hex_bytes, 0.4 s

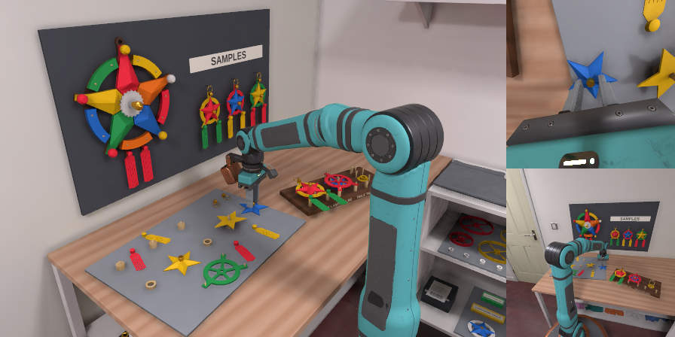R -6 674 1125, 0 100 0, -48 0 -88, 29. Camera 708, 0 44 90, 100 1 0

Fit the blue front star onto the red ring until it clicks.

8007F6805800800800EF5
